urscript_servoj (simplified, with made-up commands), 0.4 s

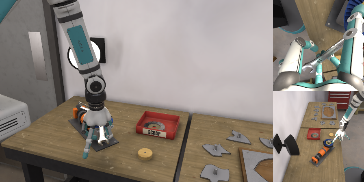R joints 28 31 132 16 15 13, 405 -163 969, 6 5 -100, 55 -83 -1, 15, tips 0 -15 133, 109 -35 133, 8 12 132, -8 15 133, -113 -37 129. Torso joints 852. Base. Camera -171 -683 1480, 80 48 -37, 51 -86 0
servoj([0.4867, 0.5488, 2.3121, 0.2807, 0.2531, 0.2264])
rq_move(231)
set_thumb([0.000, -0.015, 0.133])
set_index([0.109, -0.035, 0.133])
set_middle([0.008, 0.012, 0.132])
set_ring([-0.008, 0.015, 0.133])
set_little([-0.113, -0.037, 0.129])
set_torso([0.852])
set_base([0.000, 0.000, 0.0000])

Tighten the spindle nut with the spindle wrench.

servoj([0.4896, 0.5432, 2.3174, 0.2229, 0.2505, 0.2171])
rq_move(237)
set_index([0.113, -0.036, 0.129])
set_middle([0.008, 0.007, 0.129])
set_ring([-0.012, -0.014, 0.115])
set_base([0.000, 0.000, 0.0005])
